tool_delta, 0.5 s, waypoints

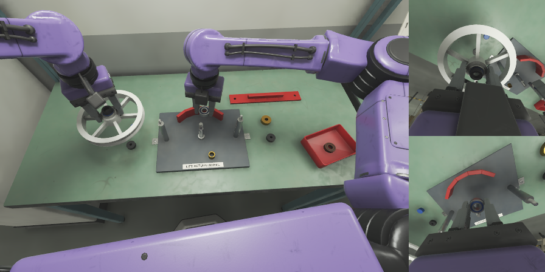R 0 474 356, 0 100 1, 98 0 -20, 34. L -255 416 303, 0 100 0, 90 0 44, 47. Base. Head -9 61. Camera 597, 0 87 48, 100 0 0

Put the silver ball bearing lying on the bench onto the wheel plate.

R461497499500499500466 L500500499500500500490 B500500500
